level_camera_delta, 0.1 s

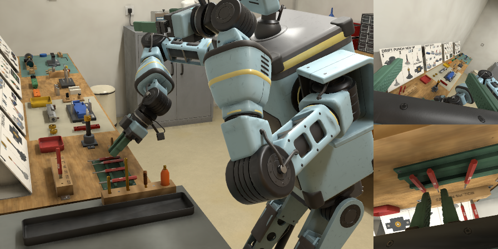R -229 566 1325, -66 71 -24, 35 1 -94, 18. L -66 124 1046, -77 7 64, 63 -15 77, 110. Base. Camera 618, 0 34 94, 100 0 0

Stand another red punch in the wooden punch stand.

R497519497499501501500 L500499500 B500500500
